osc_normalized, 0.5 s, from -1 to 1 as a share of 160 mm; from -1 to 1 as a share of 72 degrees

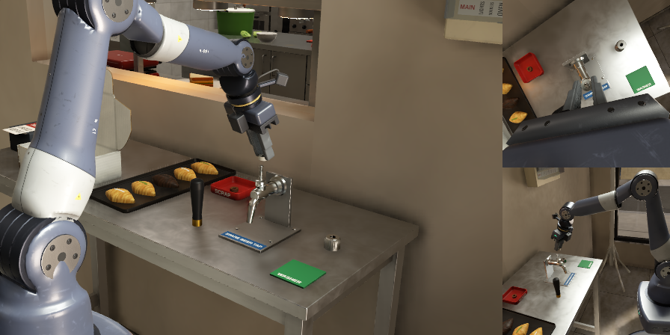R 587 -110 199, 37 -16 -91, -41 -91 -1, 21. Base. Camera -499 -627 576, 84 42 -33, 46 -89 3

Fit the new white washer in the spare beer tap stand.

[0.034, 0.045, -0.071, -0.004, -0.002, 0.012, 0.72, 0.000, 0.000, 0.000]
